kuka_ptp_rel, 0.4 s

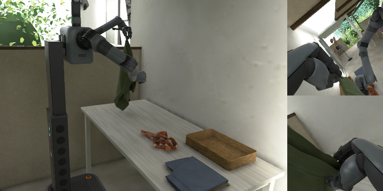R joints 41 50 -74 100 48 0 83, 556 26 1147, -18 88 -45, 98 19 -1, 31, tips 17 22 123, 26 69 125, 6 71 124, -15 70 121. L joints 53 69 -20 98 146 -78 -52, 511 134 1495, -8 -57 -82, 10 81 -57, 0, tips 11 -41 122, 23 -47 124, 6 -49 125, -13 -48 121. Torso joints 940. Base. Camera -393 -1690 1548, 50 83 -27, 86 -50 4

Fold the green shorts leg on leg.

R: GRIP(19.2)
R: SET_thumb({thumb_x 0.1, thumb_y 5.1, thumb_z 0.1})
R: SET_index({index_x -0.6, index_y -6.2, index_z 0.0})
R: SET_middle({middle_x 0.0, middle_y -5.0, middle_z 0.0})
R: SET_ring({ring_x 0.6, ring_y -6.3, ring_z 0.0})
